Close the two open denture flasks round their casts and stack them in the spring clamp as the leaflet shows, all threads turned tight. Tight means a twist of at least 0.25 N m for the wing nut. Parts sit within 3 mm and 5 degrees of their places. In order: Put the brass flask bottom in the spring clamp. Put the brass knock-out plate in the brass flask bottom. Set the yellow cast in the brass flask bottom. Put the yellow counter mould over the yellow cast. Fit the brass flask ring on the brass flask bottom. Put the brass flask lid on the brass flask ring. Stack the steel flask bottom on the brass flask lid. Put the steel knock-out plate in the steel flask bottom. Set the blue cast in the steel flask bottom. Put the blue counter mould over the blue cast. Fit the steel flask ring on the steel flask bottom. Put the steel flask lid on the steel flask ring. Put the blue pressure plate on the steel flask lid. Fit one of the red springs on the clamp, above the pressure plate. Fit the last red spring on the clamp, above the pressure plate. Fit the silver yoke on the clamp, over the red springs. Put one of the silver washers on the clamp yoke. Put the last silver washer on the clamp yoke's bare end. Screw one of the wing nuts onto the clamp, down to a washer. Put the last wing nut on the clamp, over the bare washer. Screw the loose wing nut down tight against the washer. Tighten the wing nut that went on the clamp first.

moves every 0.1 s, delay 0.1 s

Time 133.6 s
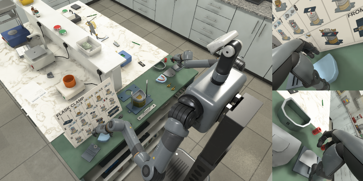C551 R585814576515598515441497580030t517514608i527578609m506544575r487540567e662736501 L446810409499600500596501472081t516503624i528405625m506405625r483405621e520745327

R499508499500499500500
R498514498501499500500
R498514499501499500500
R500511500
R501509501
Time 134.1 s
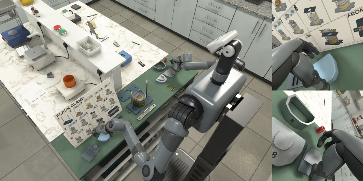C551 R584819576515598516439496579030t517514608i527578609m506544575r487540567e660739499 L446810409499600500596501472081t516503624i528405625m506405625r483405621e520745327

R501507500
R501504500
hold
R500500500
Rt500502499i500497499
Rt500505499i500495499
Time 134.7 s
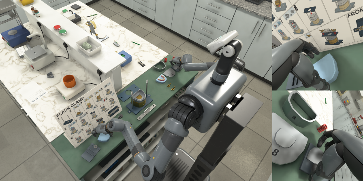C551 R585822576515598516439496579030t517515608i527578609m506544575r487540567e659740499 L446810409499600500596501472081t516503624i528405625m506405625r483405621e520745327

Ri500495500
Rt500505500i500495501
Rt500501500i500499500
Rt501503499i500497498m500500498r500500498
Ri500497498m500500497r500500497
Rt501505499i500496499
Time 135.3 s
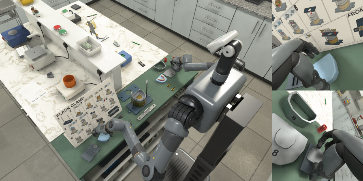C551 R585821576515598516439496579025t517518607i526574608m506544574r487540566e659740499 L446810409499600500596501472081t516503624i528405625m506405625r483405621e520745327

Rt500504500m500500497r500500497
Rr500501498
Rm500500498
hold
R501496501500502501500
R502491501500507502500m500500501r500500501
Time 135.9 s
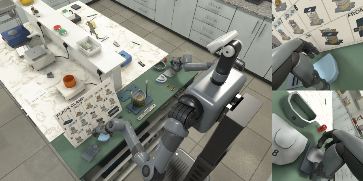C551 R585821575515598516440496580024t517518608i526574609m506544570r487541562e659740499 L446810409499600500596501472081t516503624i528405625m506405625r483405621e520745327

R502491502500518502500t501504499i500496499
R502495501500528503500e488515494
R501498500500532503500
R501498501499533503500
R502498501499534503500
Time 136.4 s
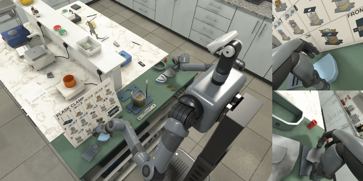C551 R586818576515598509478494597024t517519608i526574609m506544571r487541563e653747496 L446810409499600500596501472081t516503624i528405625m506405625r483405621e520745327

R503499501500534503500
R503500501500533503500
R503500501499533503500
R503499501500534502500e468504503
R502499501501534502500
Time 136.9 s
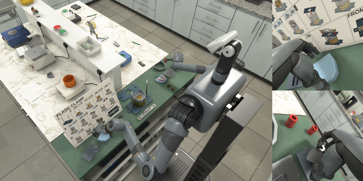C551 R587818576511599499539497592024t517519608i526574609m506544571r487541563e638753495 L446810409499600500596501472081t516503624i528405625m506405625r483405621e520745327

R502500500502533502500
R503500500502533502500
R504500500502533501500
R503500500502533501500
R502500500503533501500t501505499i500494498
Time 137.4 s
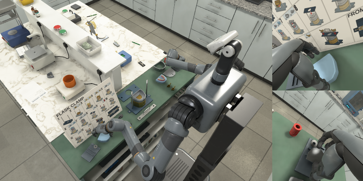C551 R589818577506600497585496552024t517519608i526574609m506544571r487541563e620751497 L446810409499600500596501472081t516503624i528405625m506405625r483405621e520745327

R502500500503533501500
R502500499502533502500t501507499i499493498
R502501499502531502500
R502505499501521501500t501508498i499491497m500500499r500500499
R502507500501510500500t501506499i499493498
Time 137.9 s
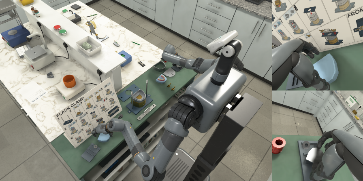C551 R590818577502600500600498496023t517519608i526574609m506544571r487541563e601740503 L446810409499600500596501472081t516503624i528405625m506405625r483405621e520745327

Rt501502499i500498499r500500499
R501501500500501500500t500499500i500501500m500500501r500500501
Rt500498500i500502500m500500501r500500501
R500501500t500497500i500502500
R500501500t500497500i500503500
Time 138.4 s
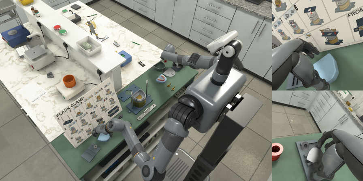C551 R591820577502600500599498490025t516518608i527575609m506544571r487541563e597737504 L446810409499600500596501472081t516503624i528405625m506405625r483405621e520745327

Rt500497501i500504500
Ri500503501
Rm500500502r500499502
Rt501499500m500500503r500499503
R500499500500499500500t501500500m500500503
R500492500500496500500
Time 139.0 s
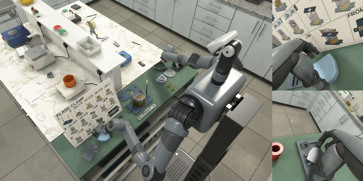C551 R590820577502600500600498490031t517514609i527579610m506544573r487540565e598738504 L446810409499600500596501472081t516503624i528405625m506405625r483405621e520745327

R501486500500491500500m500500501r500500501
R502488500500481500500t500500499i500499499m500500501
R502494500500472500500
R502498500500468500500
R501499500500468500500e542516488
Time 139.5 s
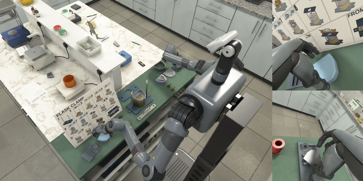C551 R591815577502600500597498523030t517514608i527578609m506544575r487540566e617751497 L446810409499600500596501472081t516503624i528405625m506405625r483405621e520745327

R500499500501468500500
R500499500500468500500
R500499500500468500500
R500499500500468500500
R501499500500468500500
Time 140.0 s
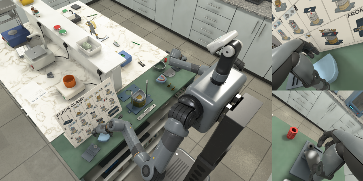C551 R591815577502600501567498574030t517514608i527578609m506544575r487540567e637755492 L446810409499600500596501472081t516503624i528405625m506405625r483405621e520745327

R501499500500468501500e538492497
R500499500500468501500
R500499500500468501500
R500499500500468501500
R501499501500468500500
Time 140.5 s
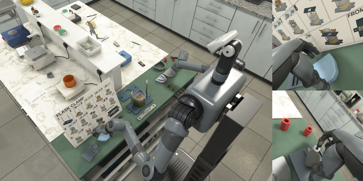C551 R591815577501600502514498599030t517514608i527578609m506544575r487540567e655749491 L446810409499600500596501472081t516503624i528405625m506405625r483405621e520745327

R501499501500468500500e526479507
R500499501500468501500
R500499501500468501500
R500499501500468501500
R500499501499468501500
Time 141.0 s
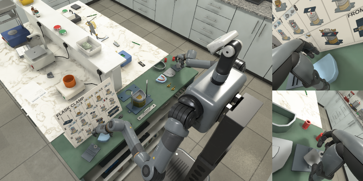C551 R591815576500600502455498589030t517514608i527578609m506544575r487540567e666737497 L446810409499600500596501472081t516503624i528405625m506405625r483405621e520745327

R499498501499468501500
R499498502499472501500
R502498503500476500500
R503498503500478500500e490478517
R502498502500477500500
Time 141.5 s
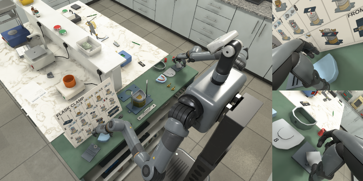C551 R591815576499600502416498554030t517514608i527578609m506544575r487540567e665719509 L446810409499600500596501472081t516503624i528405625m506405625r483405621e520745327

R499498501499476500500
R499498501499474500500
R499498501499471500500
R499499501499475500500
R499499500500487500500
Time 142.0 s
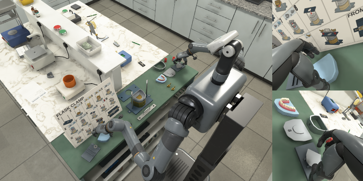C551 R591814577498600500401498510030t517514608i527578609m506544575r487540567e656725511 L446810409499600500596501472081t516503624i528405625m506405625r483405621e520745327

hold
hold
hold
hold
R499508501499500500500
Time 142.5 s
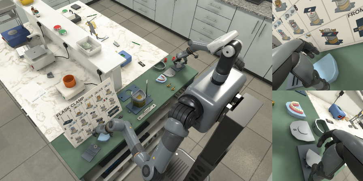C551 R591814577498600500400498503030t517514608i527578609m506544575r487540567e655725511 L446810409499600500596501472081t516503624i528405625m506405625r483405621e520745327

R499515502499499500500
R499514501
R500510501
R500508500
R500507500
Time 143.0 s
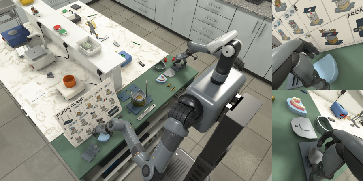C551 R591820577498600499400498502030t517514608i527578609m506544575r487540567e650729511 L446810409499600500596501472081t516503624i528405625m506405625r483405621e520745327

hold
hold
hold
Rt500505500i500495500
hold
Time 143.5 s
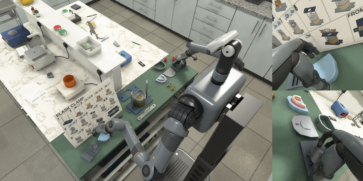C551 R591821577498600499400498502029t517515608i527577609m506544575r487540567e649730511 L446810409499600500596501472081t516503624i528405625m506405625r483405621e520745327

Ri499495500
Rt500500499i500499499
Rt501504499i500496498m500500498r500500498
Rt501505499i500495498m500500497r500500497
Rt501503500i500497500
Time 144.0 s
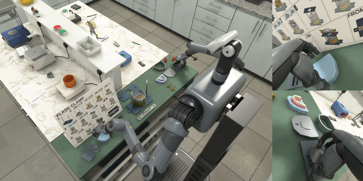C551 R591821577498600500400498502025t517518608i526573608m506544573r487540565e650730511 L446810409499600500596501472081t516503624i528405625m506405625r483405621e520745327

Rt501504499i500497500m500500497r500500497
Rm500500497r500501498
Ri500496499
hold
R500498500
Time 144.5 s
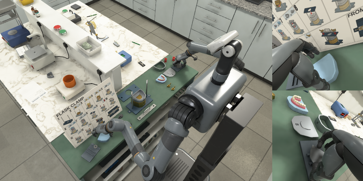C551 R591821577498600500400498502024t517518607i526574609m506544570r487541562e650730511 L446810409499600500596501472081t516503624i528405625m506405625r483405621e520745327

R500491500
R497482498
R490476492500502500500t500504500m500500499r500500499
R479475484500505500500m500500497r500501497e520480501
R467479475500508500500i500495499e517479502
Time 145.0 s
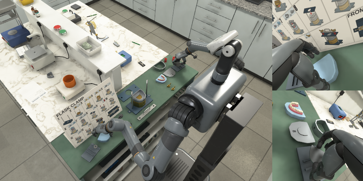C551 R586812574498600500400498506024t517519608i526573609m506544569r487541561e657724511 L446810409499600500596501472081t516503624i528405625m506405625r483405621e520745327

R459482470499509501500t501504499e511482502
R456483468499510501500
R457483468499510501500
R458483467499510502500
R458483467500510502500r500500501
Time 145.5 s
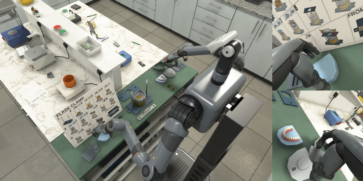C551 R564803557497600499403497523023t517519608i526573609m506544567r487542559e659717512 L446810409499600500596501472081t516503624i528405625m506405625r483405621e520745327

R458484467500510501500t501506499i500494498
R458483468500511501500i500493498
R458482469499511501500t501507498i499492497r500500499
R458483469499510501500
R458483469500510501500t501509498i499491497m500501499
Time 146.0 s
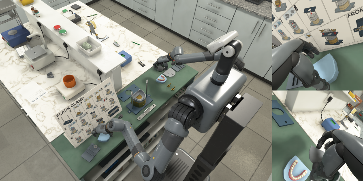C551 R541793540495600498409496541023t517519608i526573609m506544567r487542559e652730510 L446810409499600500596501472081t516503624i528405625m506405625r483405621e520745327

R458483468500511501500
R458484468500514501500t501510498i499490497m500501498r500500498
R458486467499514501500
R458488465499511500500
R459491464500508500500
